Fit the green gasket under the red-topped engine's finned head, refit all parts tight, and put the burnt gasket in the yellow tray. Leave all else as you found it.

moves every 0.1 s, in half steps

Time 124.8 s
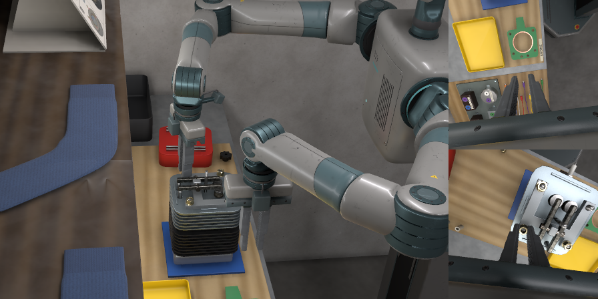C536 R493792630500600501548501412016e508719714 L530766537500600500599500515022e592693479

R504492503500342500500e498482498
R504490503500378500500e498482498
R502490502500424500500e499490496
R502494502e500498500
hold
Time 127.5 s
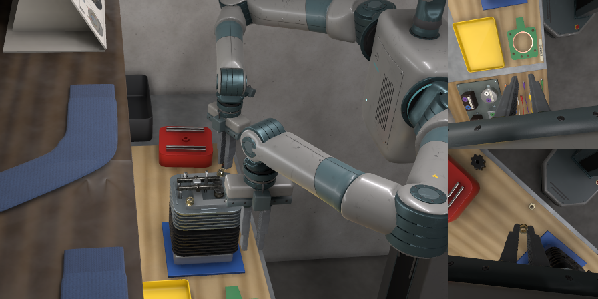C536 R521817673500600501563501422016e527732756 L530766537500600500599500515022e592693479

R551630575500516500500
R540622557
R526610538500506500500
R515584521
R509560509
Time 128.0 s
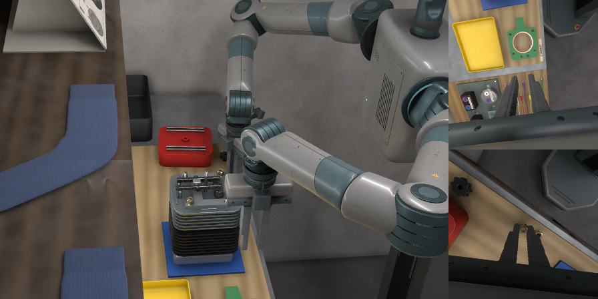C536 R528840683500600501557500418016e536744763 L530766537500600500599500515022e592693479

R506534503
hold
R502506500
hold
hold
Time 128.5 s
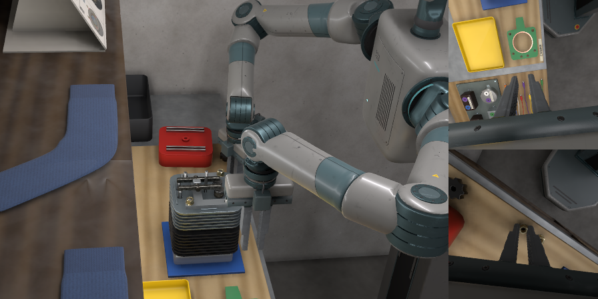C536 R528843684500600501557500418016e537746762 L530766537500600500599500515022e592693479

R500500502
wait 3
R502498502
hold
hold
R502498500
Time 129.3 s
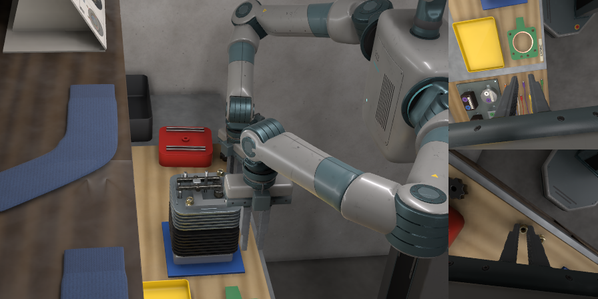C536 R528843684500600500557500418016e537746763 L530766537500600500599500515022e592693479

R502498500500500500511
hold
hold
hold
R502482500
R502460498500502502500
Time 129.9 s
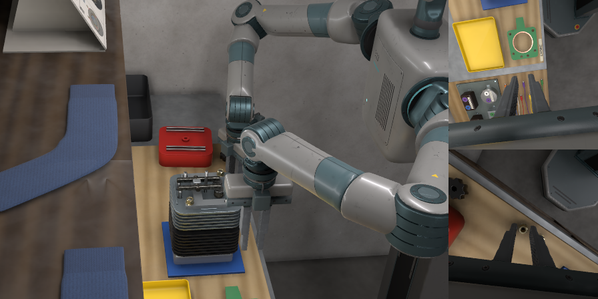C536 R528842684500600500557500418027e537745763 L530766537500600500599500515022e592693479

R499428492500512502500
R495404481500528500500
R489390466500558500500
R483384453500586500497
R480386444502614500500
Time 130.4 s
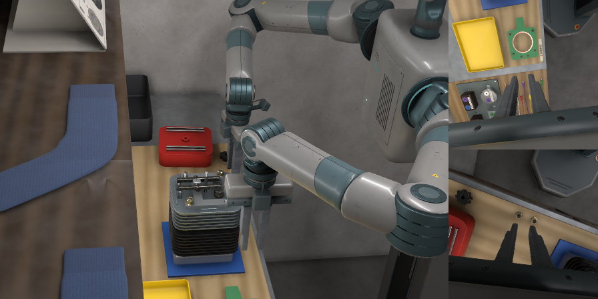C536 R526824678500600500529500404024e534740762 L530766537500600500599500515022e592693479

R477386440500632500500e455476451
R478388436500642498500
R478390436500646500500
R478390436500648500500
R478390434500650500500
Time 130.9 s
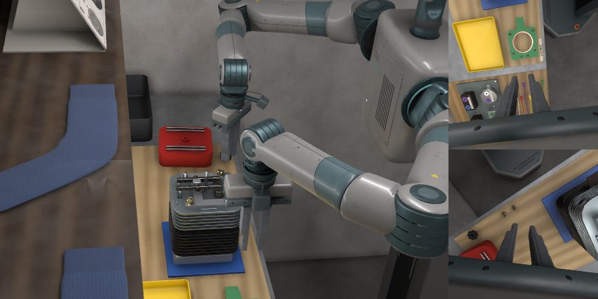C536 R521802666500600501439501421024e525736752 L530766537500600500599500515022e592693479

R476392432500650500500e450466428
R473396427500650500500
R470404420500650500500
R467412412500650500500
R465426401500650500500e452444402
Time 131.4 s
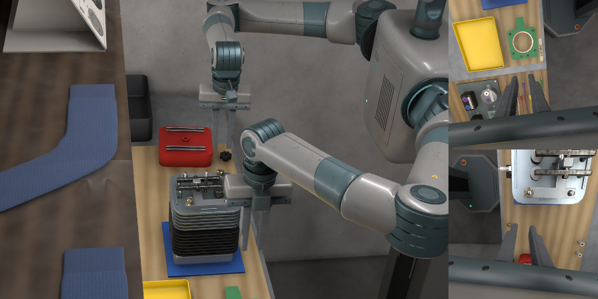C536 R515783651501600500400501508024e516729737 L530766537500600500599500515022e592693479

R462440395500650500500e456442394
R459454388500650502500e460446389
R457466386500650502500
R455476384500650502500
R455484384500648502500
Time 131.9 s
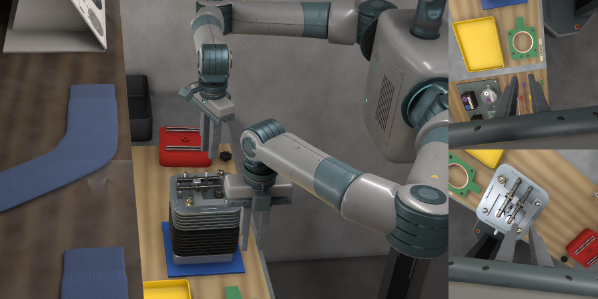C536 R506776629501600500453500588024e508721715 L530766537500600500599500515022e592693479

R455490382500644502500
R455498384500636502500
R458512390500612502500
R464528405500586502500
R476542434500554502500
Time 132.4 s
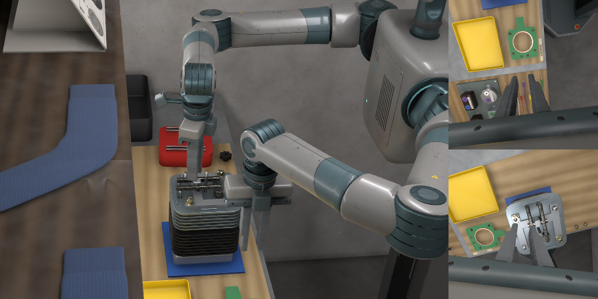C536 R498777607501600500530499595024e506721693 L530767537500600500599500515022e592693479

R485548463
R494538487
hold
hold
hold
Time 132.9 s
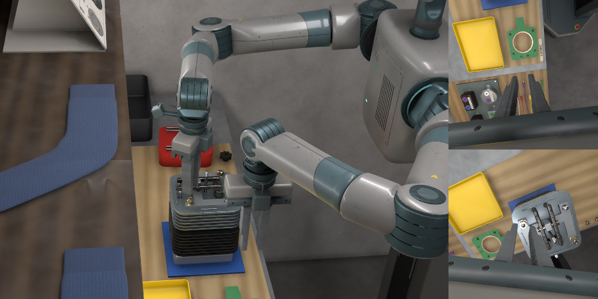C536 R497783604500600500538500593024e507724688 L530766537500600500599500515022e592693479

hold
R504522503
R504542503498500502500
R503556505
R503552505
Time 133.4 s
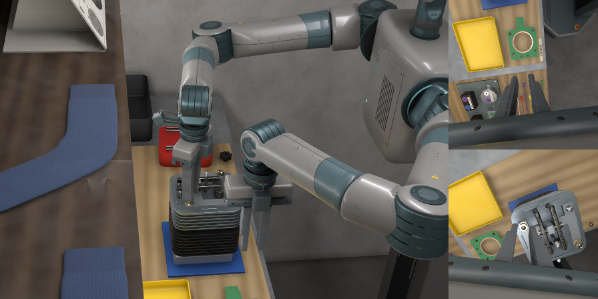C536 R497789604499600499538501593024e508727689 L530766537500600500599500515022e592693479

R502534502
R502518502500500500476
hold
hold
hold
R504500503500492500500
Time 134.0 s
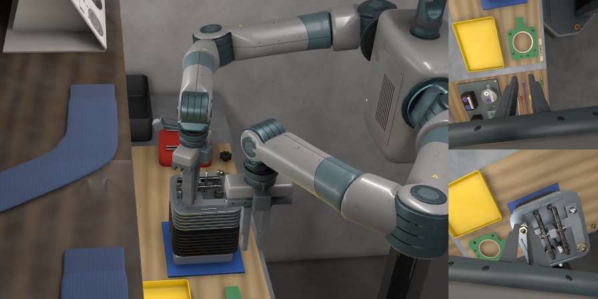C536 R497793604499600499538501593016e508730689 L530766537500600500599500515022e592693479

R504500503500452500500
R504500503500408500500
R504500503498370500500
R504500503498352500500
R504500503498346500500
